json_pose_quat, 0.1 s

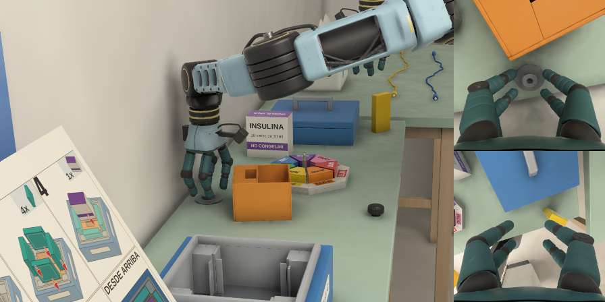R 552 -182 182, 4 0 -100, 26 -96 1, 46, tips 19 -31 131, 19 31 131, -19 31 131, -19 -31 131. L 530 357 29, -1 0 -100, -33 94 0, 39, tips 19 28 131, 19 -27 131, -19 -27 131, -19 27 131. Base. Camera -570 1263 545, 72 -63 -30, -67 -74 -4
{"right": {"position": [0.552, -0.182, 0.182], "rotation": [0.003, 0.991, 0.133, 0.021], "gripper": 0.046, "thumb": [0.019, -0.031, 0.131], "index": [0.019, 0.031, 0.131], "middle": [-0.019, 0.031, 0.131], "ring": [-0.019, -0.031, 0.131]}, "left": {"position": [0.530, 0.357, 0.029], "rotation": [0.004, 0.168, -0.986, -0.001], "gripper": 0.039, "thumb": [0.019, 0.028, 0.131], "index": [0.019, -0.027, 0.131], "middle": [-0.019, -0.027, 0.131], "ring": [-0.019, 0.027, 0.131]}, "base": [0.000, 0.000, 0.000]}

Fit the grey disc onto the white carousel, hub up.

{"right": {"position": [0.552, -0.181, 0.182], "rotation": [0.002, 0.991, 0.133, 0.021], "gripper": 0.047, "thumb": [0.019, -0.032, 0.131], "index": [0.019, 0.032, 0.131], "ring": [-0.019, -0.032, 0.131]}, "left": {"position": [0.530, 0.357, 0.016], "rotation": [0.002, 0.167, -0.986, -0.002], "gripper": 0.032, "thumb": [0.019, 0.024, 0.130], "index": [0.019, -0.021, 0.130], "middle": [-0.019, -0.020, 0.129], "ring": [-0.019, 0.021, 0.130]}, "base": [0.000, 0.000, -0.001]}
